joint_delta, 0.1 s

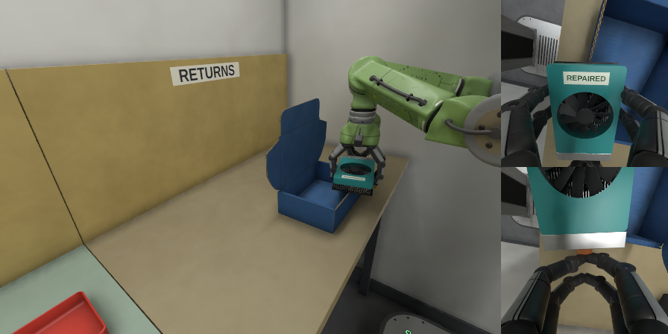R joints -9 -22 37 89 132 130 130, 398 -146 895, 1 0 -100, 98 21 1, 0, tips 17 -3 144, 18 6 144, -18 4 144, -18 -5 145. L joints -35 -15 33 87 130 134 -2, 365 0 898, 0 0 -100, 98 22 0, 89, tips 19 54 147, 18 -51 147, -18 -51 146, -18 54 147. Torso joints 830. Base. Camera 196 630 1207, 60 -69 -41, -77 -63 -7

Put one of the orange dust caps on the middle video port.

R522497510492499505440500t501539467i500449448m500448446r500552445 L493505500496497499503485t499466497i500549490m500549489r500449491 B500500500
